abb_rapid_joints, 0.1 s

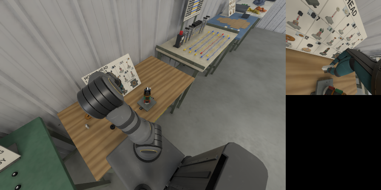R joints -41 26 -57 119 -10 26 32, 440 -140 170, -26 -12 -96, 77 -63 -13, 0, tips 13 31 104, 13 49 106, 6 38 54. Torso joints 577. Base. Camera -8 105 761, 42 -43 -80, -72 -70 0
MoveAbsJ [-41.1,25.6,-57.0,119.4,-9.6,25.5,31.9], vmax, fine, tool0;
g_MoveTo 0.0;
Set_thumb [12.5,31.1,104.4];
Set_index [13.2,49.2,105.5];
Set_middle [5.8,37.5,54.0];
Set_torso [577.0];
Set_base [0.0,0.0,0.0];

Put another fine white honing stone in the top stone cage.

MoveAbsJ [-43.2,27.9,-60.3,119.4,-10.0,26.0,36.2], vmax, fine, tool0;
g_MoveTo 0.4;
Set_thumb [13.4,38.8,102.0];
Set_index [14.2,41.9,102.7];
Set_middle [5.8,37.6,54.0];
